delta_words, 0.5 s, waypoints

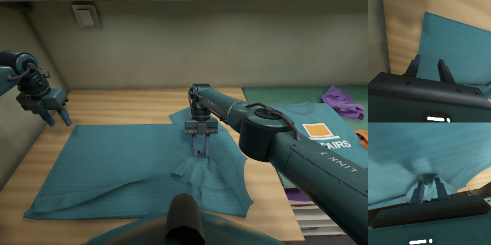R 59 532 368, 2 82 -58, 100 -1 1, 29. L -415 431 420, 0 100 0, 100 0 3, 45. Base. Head 0 46. Camera 1361, 0 72 70, 100 0 0

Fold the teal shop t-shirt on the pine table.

R right 2 up 24 away 17 tipaway 10 open 5 L right 3 down 2 away 5 ccw 16 close 3 B500500500 E500501
